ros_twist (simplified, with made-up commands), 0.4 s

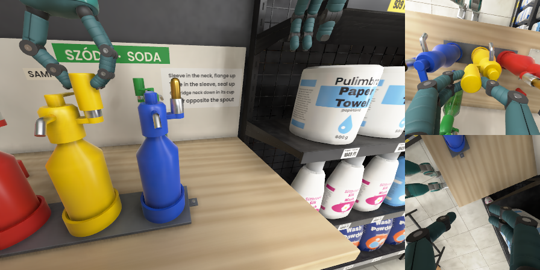R 497 -194 366, 0 1 -100, 98 -18 0, 59, tips 0 -39 145, 12 38 147, -12 37 147. L 459 195 297, -1 0 -100, -26 96 1, 25, tips 0 21 144, 12 -22 146, -12 -21 146. Base. Camera 201 -1 300, 93 -1 -37, -1 -100 0

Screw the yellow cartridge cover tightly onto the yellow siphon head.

right_twist: {linear: {x: 0.000, y: 0.000, z: 0.000}, angular: {x: 0.00, y: 0.00, z: 0.00}}
right_gripper: {position: 0.060}
right_thumb: {thumb_x: 0.000, thumb_y: 0.000, thumb_z: 0.000}
right_index: {index_x: 0.000, index_y: 0.000, index_z: 0.000}
right_middle: {middle_x: 0.000, middle_y: 0.000, middle_z: 0.000}
left_twist: {linear: {x: 0.003, y: -0.001, z: -0.010}, angular: {x: -0.01, y: 0.00, z: -1.65}}
left_gripper: {position: 0.010}
left_thumb: {thumb_x: 0.000, thumb_y: 0.003, thumb_z: 0.004}
left_index: {index_x: 0.000, index_y: 0.000, index_z: 0.000}
left_middle: {middle_x: 0.000, middle_y: 0.000, middle_z: 0.000}
cmd_vel: {linear: {x: 0.000, y: 0.000}, angular: {z: 0.000}}
